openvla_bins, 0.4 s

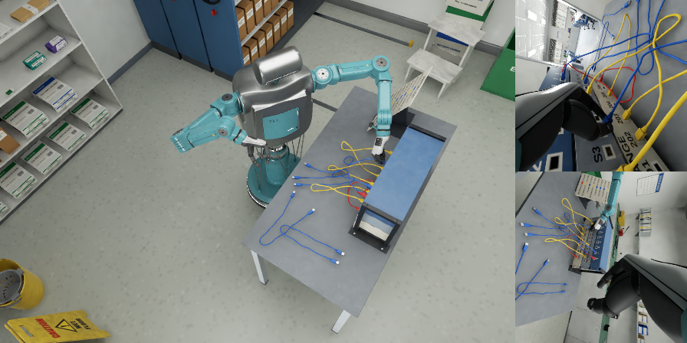R 20 -36 1528, 26 91 31, 95 -30 8, 14, tips 16 26 124, 15 68 125, 6 43 74. L 631 -54 1837, 46 69 57, 58 -71 39, 3, tips 16 -33 124, 16 -58 126, 7 -45 62. Base. Camera 2526, -9 -52 -85

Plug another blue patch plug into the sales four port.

128 128 128 128 128 128 38 128 128 128 128 128 128 128 128 128 134 132 126 128 128 128 0 128 128 128 128 128 128 128 128 128 128 128 128
